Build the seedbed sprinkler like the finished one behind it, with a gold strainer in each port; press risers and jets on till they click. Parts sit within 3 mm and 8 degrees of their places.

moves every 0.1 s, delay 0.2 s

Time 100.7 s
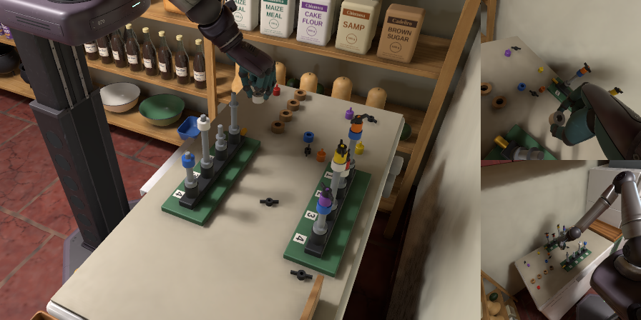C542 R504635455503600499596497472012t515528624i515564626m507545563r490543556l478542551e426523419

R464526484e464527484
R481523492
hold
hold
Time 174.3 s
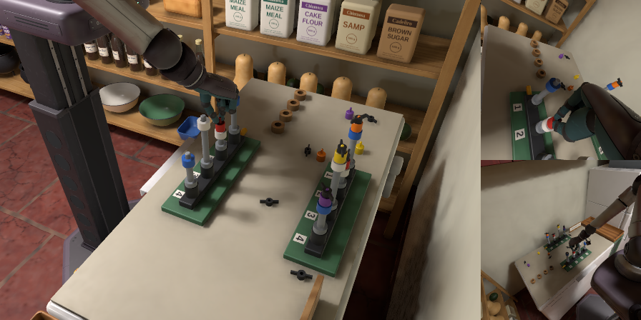C542 R490644450503600501591497541000t514535624i517549625m507545565r490543558l479541552e412526416

R500495498
Rt501509498i501494498
Rt500509497i501493497m500500499r500501499l501501499
Rt500510497i501492496m500500498r500501498l500501499
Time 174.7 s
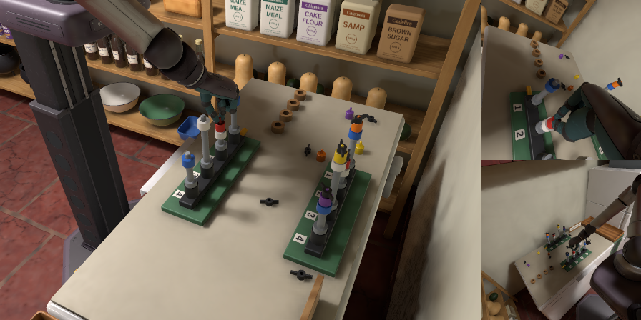C542 R490644450503600501591497541000t515536624i517549625m507545566r490542558l478540553e412525416

Rt500509497
hold
Rt500506498i501494498l500500499
Rt500502499i500498499l501500500
R500498498t500499500i500501500
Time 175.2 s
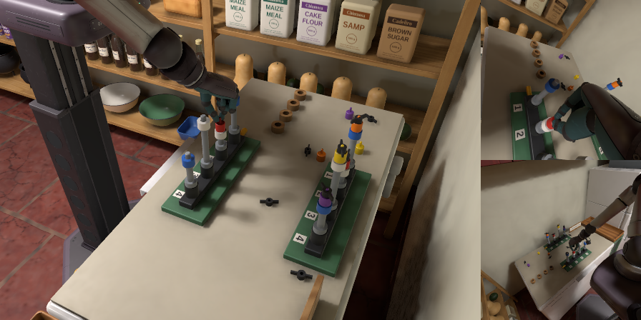C542 R490644450503600502591497541000t515536624i517550625m507545564r490542557l478541551e411525416

Rt500497500i500503500l500500501
Rt500495500i500505500
Rt499494500i498509500m500501503r500500503l500499502
Rt499497500i498510500m500500505r500499504l501498503
Rt500501500i499506500m500499504r500499503l501499503
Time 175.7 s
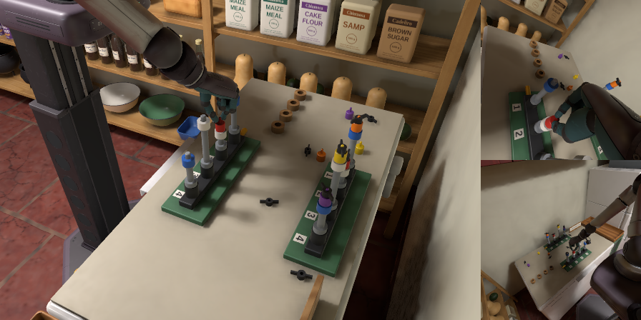C542 R490643449503600501591497541006t515530624i516557625m507545565r490542558l478541553e411525416

R499497501t500497500i499508500m500497505r500498504
R500488501t500494500i499508500m500499505r500498504l500500502
R503477501m499500505
R519471503t500496500m500500502r500500502l500500502
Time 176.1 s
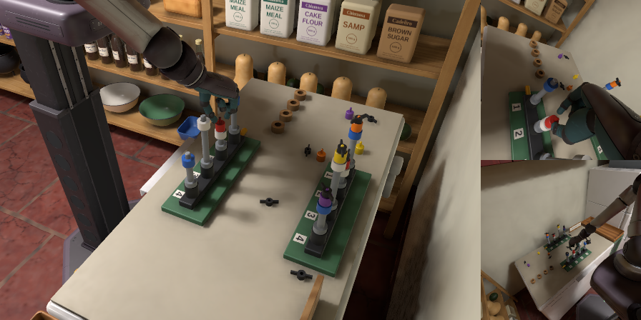C542 R490643449503600501591497541011t515528624i515566625m507543571r490540563l478540556e411524416

R537472506m500500502r500500502e532475517
R554481508l501500502
R563491508
R566501508
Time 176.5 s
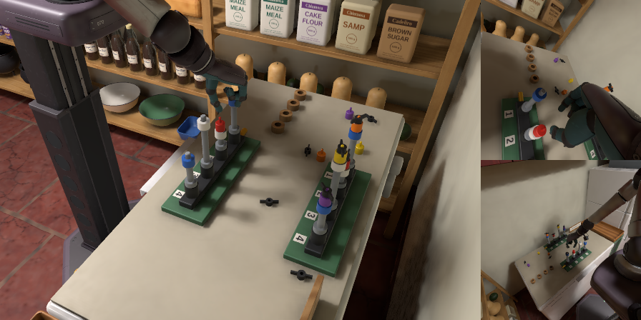C542 R500634450503600501591497541017t515524624i515569625m507543574r490540565l478540558e418517421

R566508508l500499501
R564514508500501500500
R563518508r500501500
R561524508
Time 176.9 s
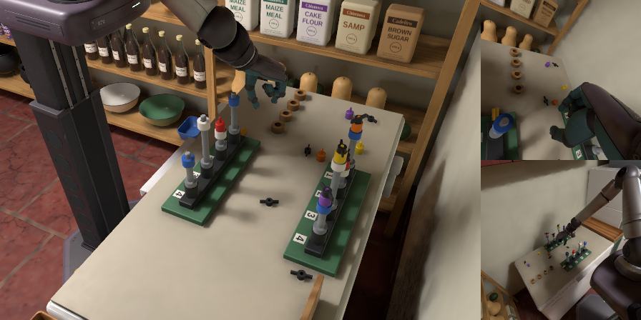C542 R524637453502600502591497541017t515524624i515569625m507543575r490540566l478539559e438520425

R558529507
R554535507
R549541506
R541549505
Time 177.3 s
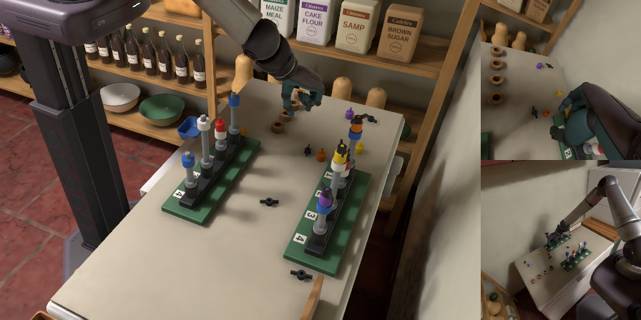C542 R543646455502600502591498540017t515524624i515569625m507543575r490540566l478539559e456530430

R532554504
R520553502
R510547501
R503531500
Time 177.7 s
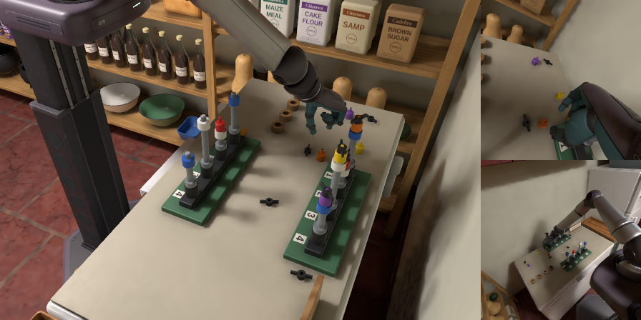C542 R554661456502600502591498540017t515524624i515569625m507543575r490540566l478539559e467547433

hold
hold
hold
hold
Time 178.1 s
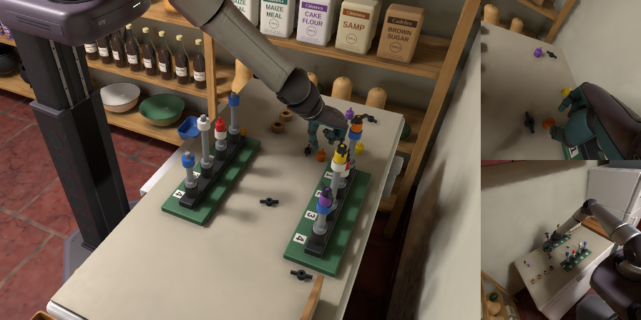C542 R555669456503600501591497540017t515524624i515569625m507543575r490540566l478539559e468555433

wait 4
R498504499
R498509498
R498515498
R499516499
R499515500
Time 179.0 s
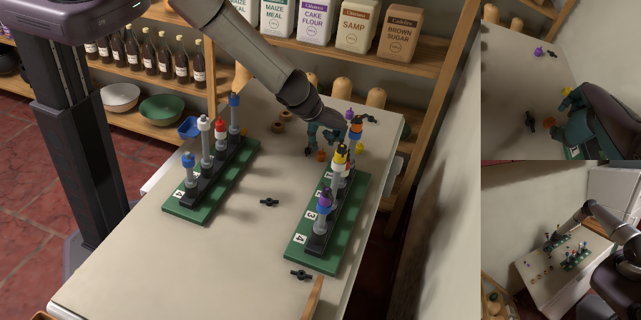C542 R554672456502600501591497540017t515524624i515569625m507543575r490540566l478539559e468557433

R499513501t500505500i500497500
R500509500
R499506500i500496500
Rt500504500i500496500
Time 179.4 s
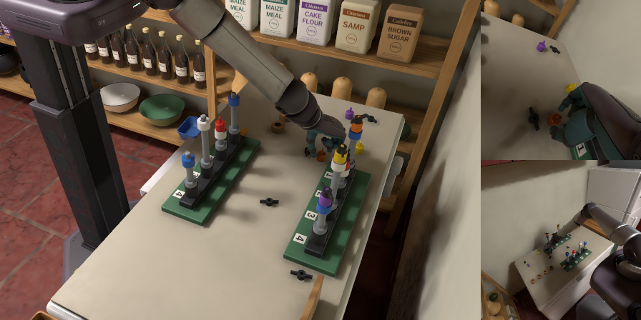C542 R554677456502600501591497540013t515527624i515568625m507543575r490540566l478539559e468562433

Rt500504500
Ri500496500
Rt500501499i500498499m500500499
Rt500505498i501494498m500500498r500500498l501501498
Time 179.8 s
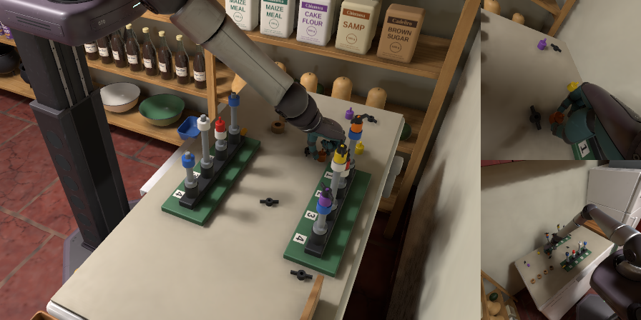C542 R554677456503600501591497540009t515530625i515565625m507543575r490540566l478539559e468563433

R499497500t501509497i502491497m500500497r500500497
R499486500500501500500i501492498m500500497l501501497
R498472500500503500500m500500497r500500497
R495454501500506500500m500500497r500500497l500500498
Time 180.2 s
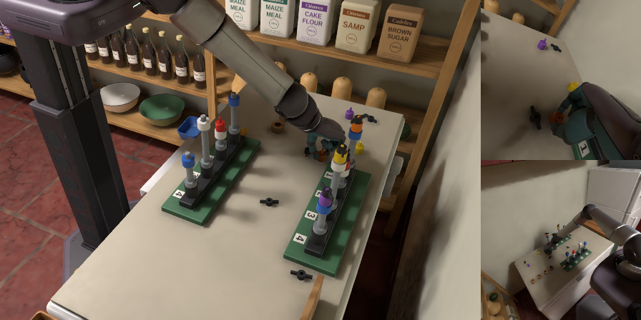C542 R554676456502600501592497540008t515531624i515564625m507543571r490540563l479540557e468562433

R491442502500510500500m500500497l500500498
R484436503500512500500m500500497r500500497l500500498
R477435504500513500500
R468438505500513500500m500500497r500501497l500501498
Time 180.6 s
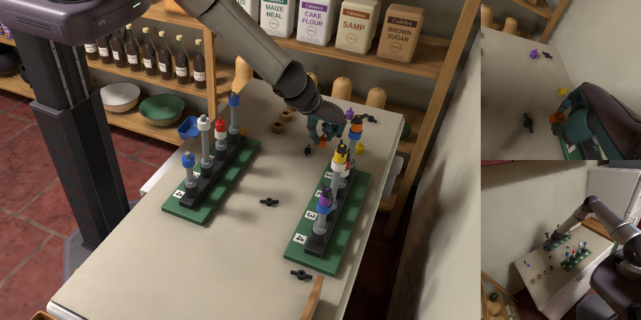C542 R552660456503600501595497532008t515531624i515564625m507543568r490540560l479540555e467544434

R461441506500513500500
R455446507500513500500m500500497r500501498l500501498
R450450508500512500500
R445456509500510501500
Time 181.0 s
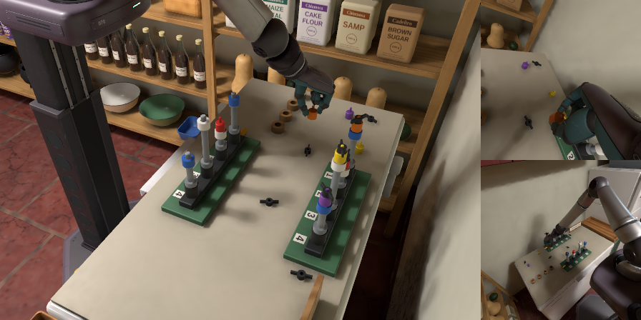C542 R539639458504600500599496515008t515531624i515564625m507543565r490541557l478541552e459521438

R441462509500508501500m500501499r499501499l500501499
R437469510e452463502
R435475510e449471496
R432483511e448480490
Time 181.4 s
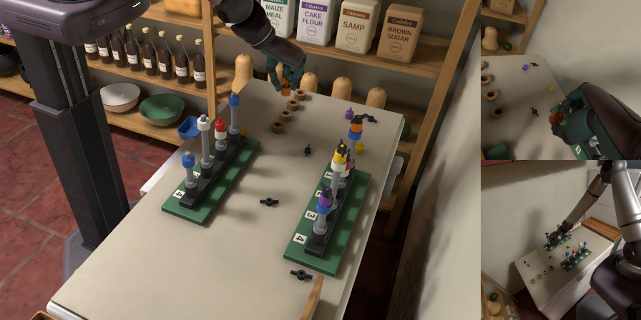C542 R523627461503600500600497507008t515531624i515564625m507544563r490542556l478542551e445504442

R434493511e453489488
R447509509e470504481
R465521506e488517477
R482520504e499519481
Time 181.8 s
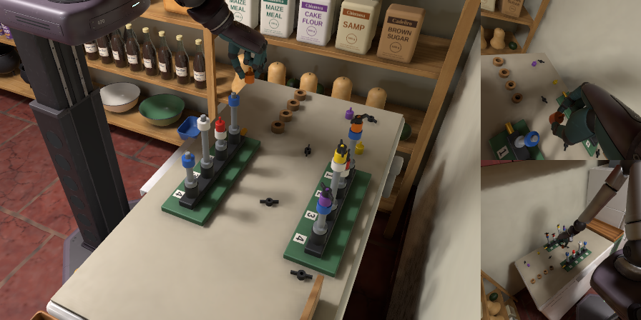C542 R502624464503600500600497507008t515531624i515564625m507544563r490542556l478542551e430500438

R492513502e502512489
Re501504497
hold
hold
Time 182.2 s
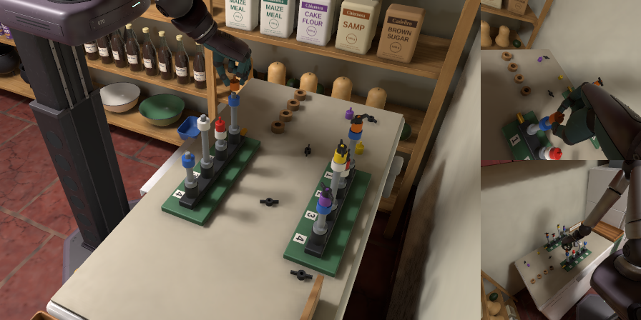C542 R498629465503600500600497507008t515531624i515564625m507544563r490542556l478542551e429505433

hold
R499502500
R498505500
R498508500
R498510500
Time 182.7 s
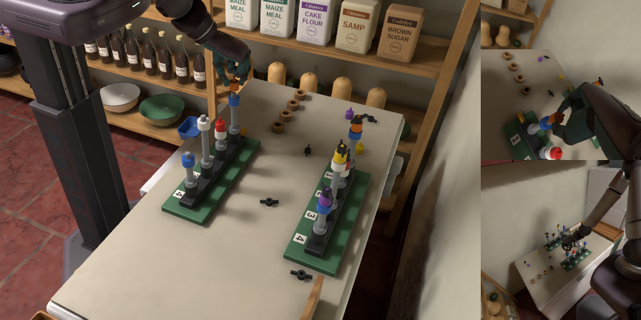C542 R498630465503600500600497507008t515531624i515564625m507544563r490542556l478542551e430505433

R498509500
R499509500t501506499i501494499
Rt500502500i500498500
R499503500t500499500i500501500
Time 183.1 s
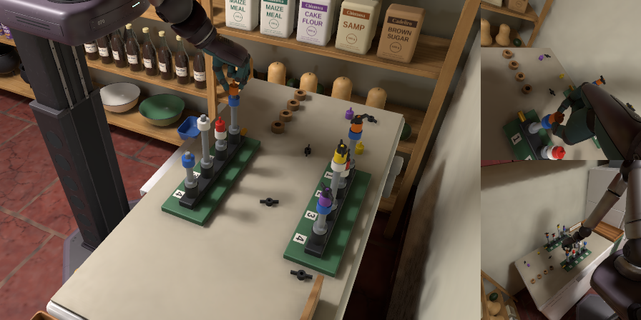C542 R497633465503600500600497507008t515531624i515564625m507544563r490542556l478542551e431508430

Rt500497500i500503500
hold
R499500501i500501500
R499498501t500498500m500499504r500500503l501498502
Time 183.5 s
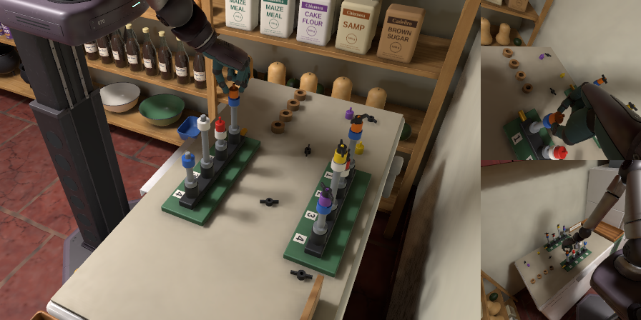C542 R497634465503600500600497507011t515529624i515566625m507544563r490542556l478542551e431509430

R500491501t500498500i500501500m500499507r500499504l500499503
R501484501t500504500i500496500m499499510r500498509l501497508
R501485501t500504500
Rl501499505
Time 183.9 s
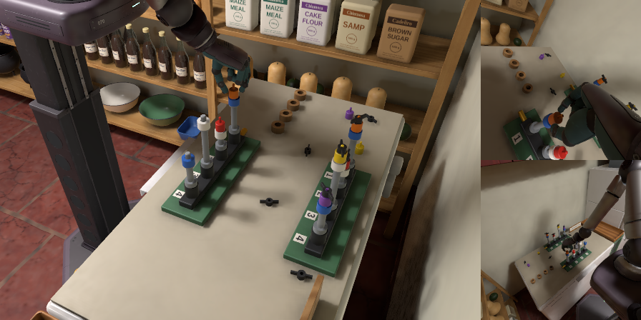C542 R498633465503600500600497507013t515527624i515568625m507543568r490541559l478541554e431507431

Rt500503500i500496500m500501502
Ri500496500
Rt500503500i501496500
Rt500503500i501495500
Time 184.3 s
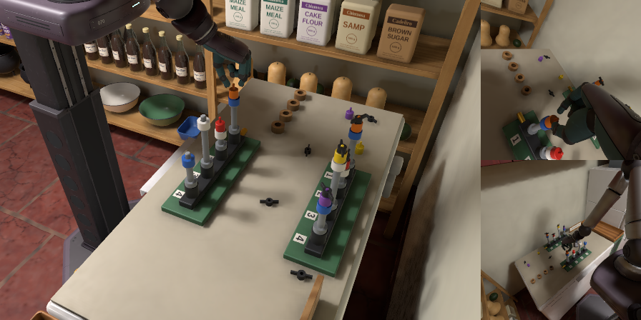C542 R498630465503600500600497507006t515532624i515563625m506543574r490540566l479539560e430505433

Rt500503500
Rt500503500i500496500
Rt500503500i500496500
Rt499503500i500496500
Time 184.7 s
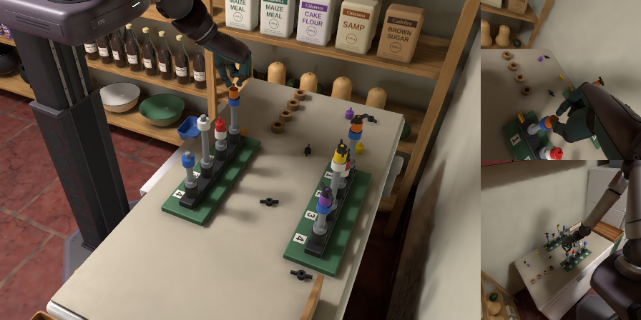C542 R498630465503600500600497507000t515535624i516557625m506544575r490540566l479539560e430505433

Rt500503500i501495500
Rt500502499i500497499
Rt501506498i501493497m500500498r500500498l500500498
Rt501510497i501491496m500500497r500500497l501500497
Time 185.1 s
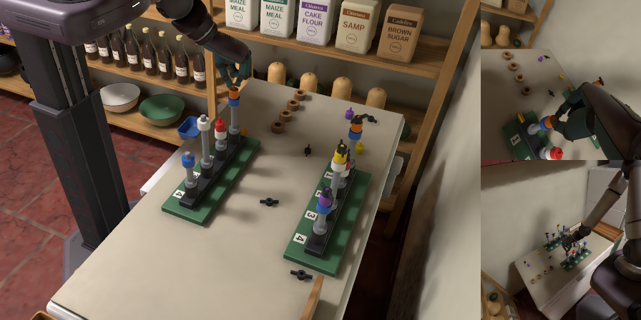C542 R498630465503600500600497507000t515536624i516554626m506544575r490540566l479539560e430505433

R499500500m500500497
R499501500t501507498i501494498m500500497r500500497l501501497
R499503500t501504499i501497499m500500497r500500497
R499505500m500500497l500500498
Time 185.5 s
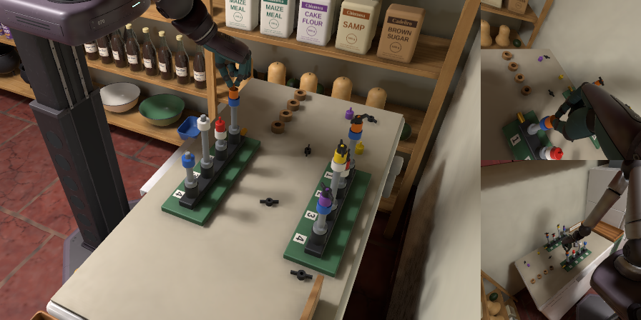C542 R498630465503600500600497507000t515537624i516554625m506544571r490540563l479539557e430505433

R499509500i501496499m500500497r500501498l500501498
R499512500t501505498i501495498
R499514500t501506498i501494498m500500498
R499516500t500507498i500494498m500500498r500501498l500500499
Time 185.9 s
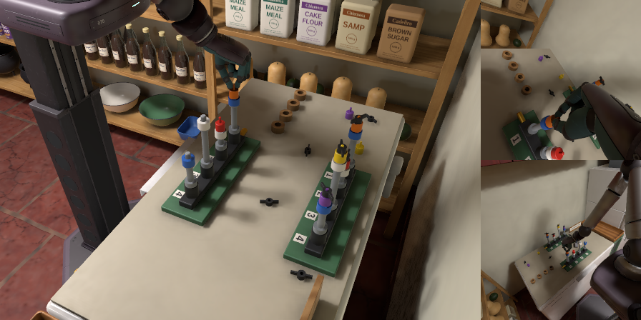C542 R498632465503600500600497507000t516537624i517553625m506544568r490541560l478541554e431507431

hold
Rr500501499
R499510499i501494498
R499504499
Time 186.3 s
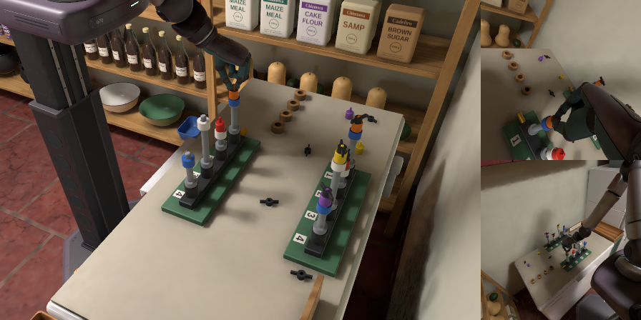C542 R498632465504600500600496507000t515536624i516553625m506544566r490542558l478541553e432507431

R499500499m500500501
R499496499
hold
R499496500t500508497i501493497m500500499
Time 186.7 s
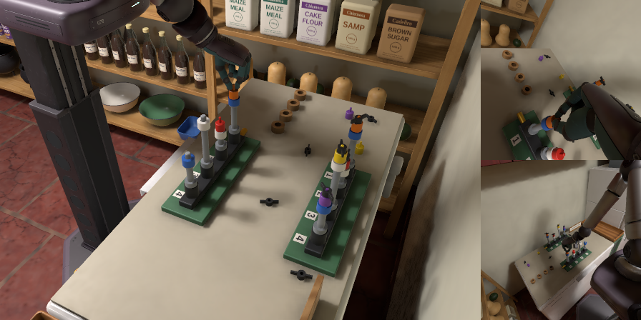C542 R498632465503600500600497507000t515536624i517553625m506544566r490542558l478541553e431506432

Rt500510497i501491497m500501498r500501499
Rr500501498l500501499
Rm500501498l500501498
hold
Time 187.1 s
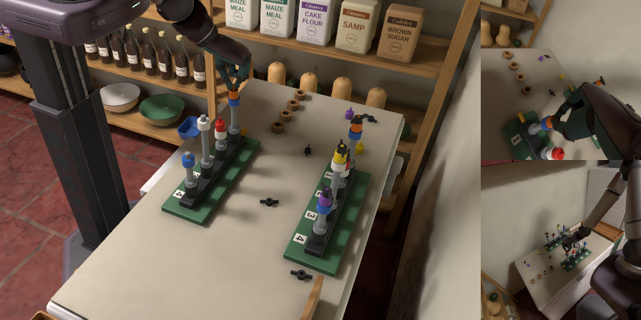C542 R498631465503600500600497507000t515537624i517552625m506545565r490543558l478541553e431506432

Rt500505498i501496498l501500500
R499498499t500500499i500500499m500500501r500500501l500499501
Rt500498500i500502500
Rt500496500i499504500
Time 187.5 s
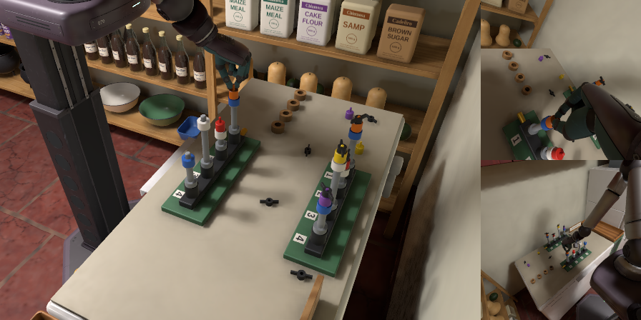C542 R498631465503600500600497507000t515536624i517553625m506545564r490543557l478541552e431506432

Rt500496500i499505500
hold
Rt500499500i499505500m500498504r500500502l501499502
Rt500501500m500500504r500498506l501498503
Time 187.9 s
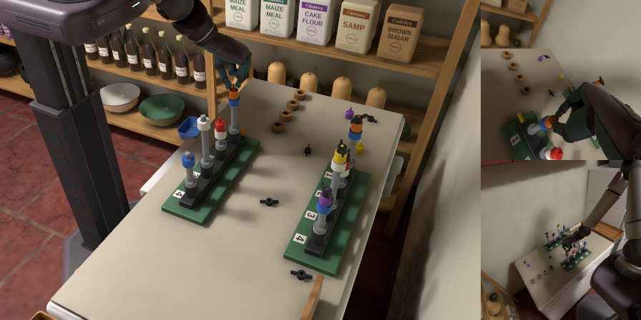C542 R498631465503600500600497507004t515532624i516557625m506545565r490543558l478541552e430506432

R499494501t500493500i499511500m500499507l501499505
R500482501t500492500r500500503
R510473500m500499504r500500502l500501503
R529471500r500500502l500500502
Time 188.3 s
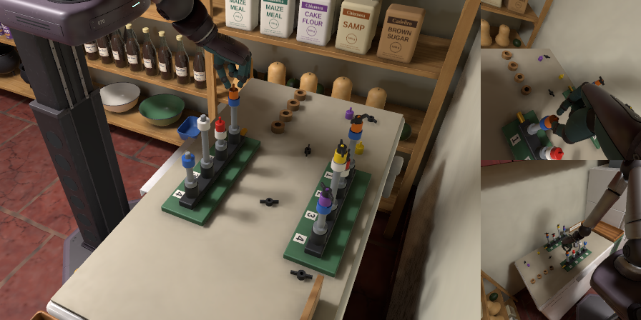C542 R498629465503600500600497507013t515527624i515567625m507544572r490541563l478539557e430504434

R548478500m500500501
R561488500
R566497500r500499501l501500501
R567504499
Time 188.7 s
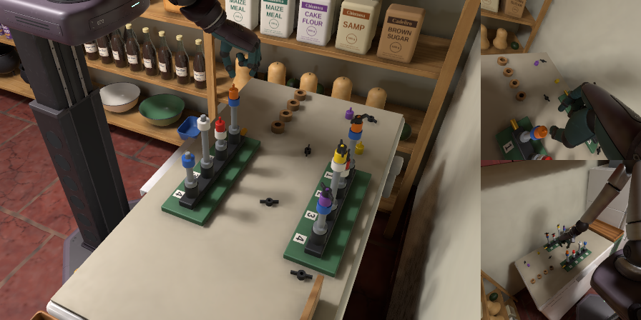C542 R508622465503600500600497507018t515524624i515569625m507544574r490541565l478539559e435498443

R566509499
R565513499
R564516499
R563520499
